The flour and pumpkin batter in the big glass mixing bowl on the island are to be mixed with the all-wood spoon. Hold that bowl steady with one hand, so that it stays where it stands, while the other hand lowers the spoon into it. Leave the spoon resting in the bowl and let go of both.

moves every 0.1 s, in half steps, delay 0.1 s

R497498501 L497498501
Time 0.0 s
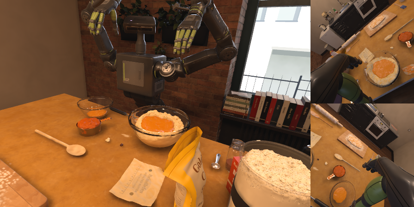C521 R448501455500600500449500414096t515488623i521606624m504606625r487607622l472604602e410480527 L530515433500600500553500585096t515512623i521394624m504394625r487393622l472396602e592515483

Rm500498500
Ri498500500m500481499r500489501l500498501
Ri496500500m500456485r500458494l502476507
Ri495500500m502445462r502437467l506446496
Rm502460457r503450448l507440468
Ri498500500m502483470l505463455
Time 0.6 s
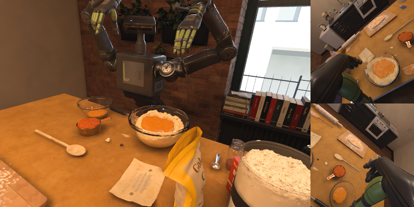C521 R448501455500600500449500414073t515488623i516604624m505547591r489542590l477549597e410480527 L530515433500600500553500585096t515512623i521394624m504394625r487393622l472396602e592515483

Rr501497480l501490465
Rm500499494l500500486
Rt500501500i500499500m500500495r500501495l500501494 Lt500499500i500501500m500501500r500501500l500501500
R494506494t500512501i500489501 L498502496501496498500t500489501i500512501m500512500r500512500l500509505
R488514481t500515501i500487501 L498506485501492498500t500488501i500514501r500512500l500508504
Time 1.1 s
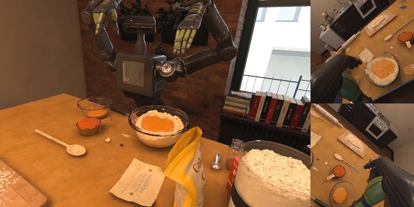C521 R448501455500600500449500414069t515489623i515604624m506543575r490540568l478539561e410480527 L530515433500600500552500585096t515511623i521396625m504395625r487394622l472397603e592515483

R477528461499500497500t500513499i500485495 L497514470504486498500t500486501i500513500m500512500r500512500
R467542443t500511493i500486487 L496522456507478497500t500487500i500512500m500512500r500512500l501511503
R461554433499500497500t500513484i500487483 L496530449508474498500t500488500i500512500m500512500r500512500l500513502
R461560433499498497500t501510485i501490489e482528464 L495534446509470496500t500488500i500512500m500512500r500512500l500512501
R462564435499498497500t501510489i501497495e483530466 L498536445509470496500t500491500i500505500m500510500r500510500l500507499
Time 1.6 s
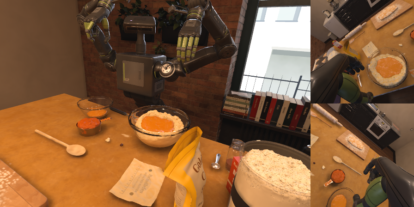C521 R441512441502600500449501414032t516513613i516578610m506543574r490540566l479539560e406485520 L530521423502600506535493593057t515490624i521419625m504416625r488416622l473417610e590512481

R461564440499500497500t500504496i500497499e481534465 L498536448507470497500t500497500i500504500m500505500r500505500l500501499
R463566441499500497500t500504499e482536464 L499538451508470498500t500498500m500503500r500503500l500501500
R465568442498500496500t500502499i500497499e484538465 L499540451508470498500
R462570443498500496500t500504499i500496499m500500497r500500497l500500498e484540465 L500542449507470500500t500494499i500504499m500503499
R461570444t500500499i500498500m501500500r500500499l501500500e486542464 L499542451509470501500t500498500i500502500m500501500
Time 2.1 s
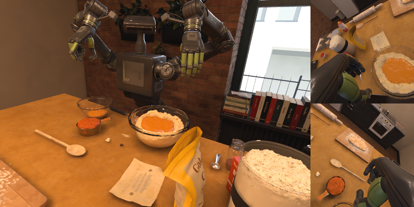C521 R432531424505600500450502414023t516521606i517573607m506543574r490540566l478539560e401495510 L530533408501599516507484598044t515483624i521424625m504424625r488424622l473422610e584505477

R464570446499498497500t500502500i500497500m500500499r500500499l501500499e490542466 L500542453509470501500i500499500
R466572447t500499501i500502501m500500502r500500502l500500501 L499542455507470500500
R465574449498500496500 L501542456508470502500t500501500i500499500
R466574452r500500501 L501544456508470502500
R468576453498500496500t500499500 L499546458508470502500
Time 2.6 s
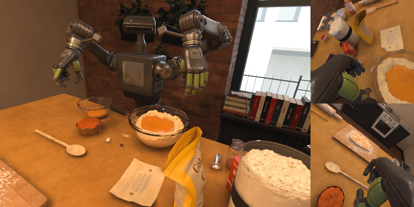C521 R422552408507600500450503413022t516521607i517573608m506543574r490540566l479539560e397507500 L531545395494597524479475594042t515481624i521425625m504425625r488424622l473422610e576501468

R469578454 L499546458508470502500
R471578459e506552471 L500546461507470504500
R474582461498498499500e504564470 L500548461509470505500
R478582466498498496500e499578471 L499548467507472504500
R480584472e498588476 L497550473507472504500
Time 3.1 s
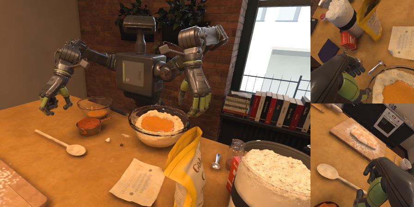C521 R414577394510599499451504413023t516521607i517573608m506543575r490540566l478539560e397528490 L530561382482594530452465581042t515482624i521425625m504425625r488424622l473422610e566502455

R485570482499500497500e500576484 L497540482505478503500
R492550493e501554491 L497526493502484504500
R497526501e500534496 L498512503
Re502516497 L501502505500498500500
L500498504
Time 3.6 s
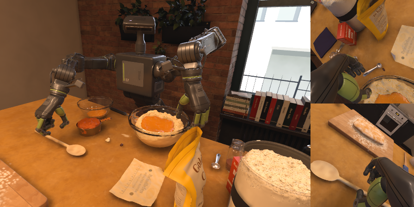C521 R411590391511599499451505413023t516521607i517573608m506543575r490540566l478539560e396541488 L530568380476592530443462573042t515482624i521425625m504425625r488424622l473422610e564503452

hold
hold
L499496502
hold
R499494506
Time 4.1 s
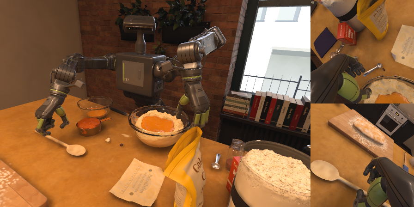C521 R411590391511599499451505413023t516521607i517573608m506543575r490540566l478539560e396541488 L530568379477592530443462573042t515482624i521425625m504425625r488424622l473422610e563503451

hold
hold
hold
R496512507t501505500i501495500
R493528512
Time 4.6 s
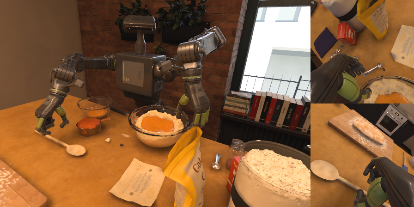C521 R411590392511599499451505413023t516521607i517573608m506543575r490540566l478539560e396541488 L530568379477593530443462573042t515482624i521425625m504425625r488424622l473422610e563503451

R493546512498502499500i500495500
R495556509t500502500
R497548505
R498530503t500502500i500497500
R501516503t500503500
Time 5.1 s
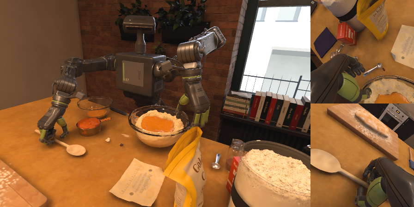C521 R410602393511599499451504413014t517526607i517567608m506543575r490540566l478539560e393547489 L530568379477593530443462573042t515482624i521425625m504425625r488424622l473422610e563503451

R500510504t500504498i501494497m500500499r500500499l501500499
Rt501510496i502489495m500500497r500500497l501500497
R500504504t502513494i503486494m500500497
Rt500497502i499505503m500500501r500500501l500500501e507494497
Rt500497502i499502503
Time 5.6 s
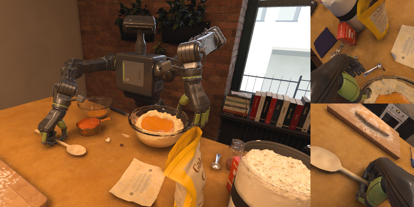C521 R410604393511599498451504413001t518534604i519557604m506543572r490540564l479539557e393548489 L530568379477593530443462573042t515482624i521425625m504425625r488424622l473422610e563504451

Rt501507497i501493498m500500499r500501500l500501500
Rt502519490i503483491m500500497r500500497l500500497
Rt503521488i504481488m500500497l501500497
Ri503481488m500500497r500500497l501500498
Rt503520489m500500497r500500497l501501498
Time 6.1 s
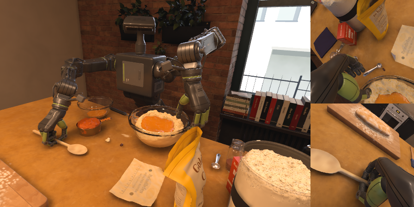C521 R410604393511599498451504413000t518537604i519556605m506543570r490540562l479540556e393547489 L530568379477593530443462573042t515482624i521425625m504425625r488424622l473422610e563504451

R500500504i504480488m500500497l500500498
R501498503m500500497r500500497l500500498
R501492503i504480486m500500497l500500498
R500482504
R500466504m500501498r499501498l500501498
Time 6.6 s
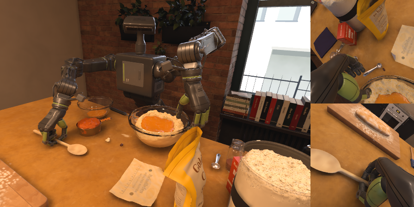C521 R410603393511599499451504413000t518537605i519556607m506543565r491540559l479540553e393547489 L530568379477592530443462573042t515482624i521425625m504425625r488424622l473422610e563504451

R500450504
R500444504
R499452502t503520487m500501498r500501499l500501499
R499468502
R501484503
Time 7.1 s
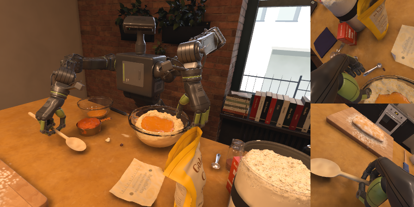C521 R410592393511599498451504413000t518537605i519556607m506545563r490541557l478542551e393542489 L530568380477593530443462573042t515482624i521425625m504425625r488424622l473422610e563504451

Rr500502499
hold
hold
R503482507499496502500 L496510507t500495500i500504500m500505500r500505500l500503500
R509464508499490502500 L493524512
R517444510496484502500 L490538517t500495500i500504500r500505500l500503500
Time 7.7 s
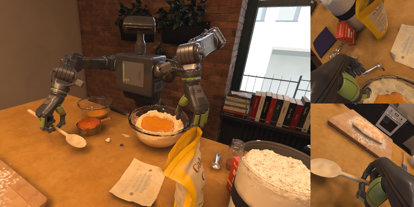C521 R411587394511599499454504411000t518537605i519556607m506545562r490543556l478542551e393540490 L529571380477592530443462573035t515478624i521428625m504429625r488428622l473424610e564504451

R528430512493480503500e495466509 L489544519t500497500r500502500l500503500
R539424512492476502500e499458509 L490538517t500501500i500499500
R551424512492474502500e506464506 L493524512t500496499i500502500m500502500r500505500l500507500
R557430513492476502500 L495514509t500496500i500504500m500505500l500504500
R565436513493474500500 L497508505m500505500r500505500l500505500
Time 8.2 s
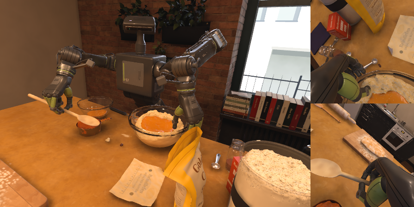C521 R423568396509599493474496404000t518537605i519556607m506545562r490543556l478542551e392530492 L527580384477592530443462573028t515474624i521431625m504432625r488433622l473431610e565506450

R571444510493474500500 L498502503t500497500i500504500m500505500r500505500l500505500
R577452508493474500500 Lt500496500i500504500m500505500r500505500l500506500
R580458510493476500500 Lt500496500i500504500m500505500r500505500l500506500
R583464510491476499500 Lt500496500i500504500m500505500r500505500l500506500
R584472508491474499500e532490489 Lt500496500i500504500m500505500r500505500l500506500
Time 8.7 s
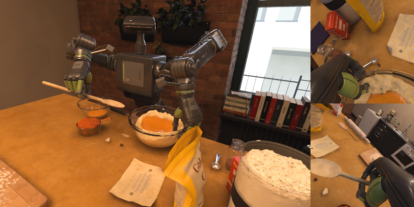C521 R442556397510599489496490401000t518537605i519556607m506545562r490543556l478542551e397527491 L526581384477592530443462573016t515469624i521437625m504439625r488440622l472438610e565506450

R586480507491474499500e535490488 Lt500496500i500505500m500505500r500506500l500506500
R587490505491476499500e538486490 Lt500496500i500505500m500500499r500506500l500506500
R589498507492474498500e539492489 Lt499496500i500505500m500500499r500501499
R585506506492474498500 Lt499496500i500505500
R585516506492474498500 Lt500496500i500501500r500499499
